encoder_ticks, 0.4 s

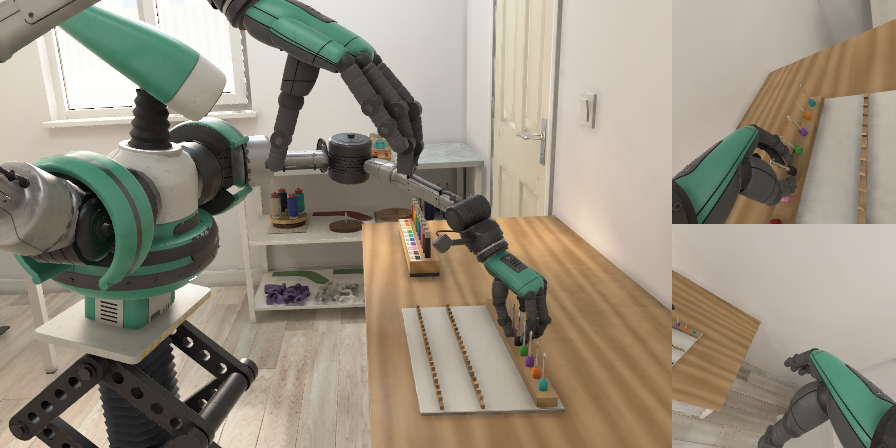R joints 8 121 31 90 114 -79 16, 482 -387 435, 0 0 -100, 100 0 0, 96, tips 15 -12 123, 21 106 124, 4 106 125, -13 107 122, -28 104 102. L joints 98 33 -100 76 81 -40 15, 663 86 45, 4 -1 -100, -83 55 -4, 19, tips 15 -30 125, 24 -64 126, 6 -64 125, -10 -40 66, -22 -39 59. Torso joints 200. Base. Camera 603 -880 522, -24 93 -28, 97 24 -5
2143,3425,2405,3069,3347,1147,2224,96,15,-12,123,21,106,124,4,106,125,-13,107,122,-28,104,102,3168,2426,905,2916,2967,1592,2221,19,15,-30,125,24,-64,126,6,-64,125,-10,-40,66,-22,-39,59,200,0,0,2048

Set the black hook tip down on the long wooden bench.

2143,3425,2405,3069,3347,1148,2225,96,15,-12,123,21,106,124,4,106,125,-13,107,122,-28,104,102,3160,2425,903,2915,2960,1600,2224,19,15,-30,125,24,-64,126,6,-64,126,-10,-40,66,-21,-39,60,200,0,0,2048
